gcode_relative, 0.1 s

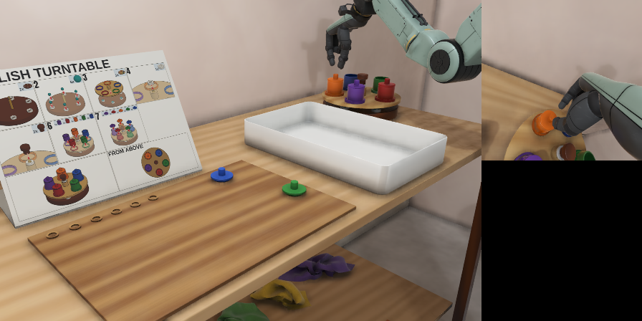R 741 -213 967, 3 -2 -100, 94 -34 4, 11, tips 19 35 149, 21 78 150, 8 52 89, -13 49 79. Base. Camera -123 1044 1245, 67 -64 -38, -69 -72 -1

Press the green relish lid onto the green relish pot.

G91 G1 X-6.0 Y10.8 Z0.0 A0.0 B0.0 C1.1 S14.0
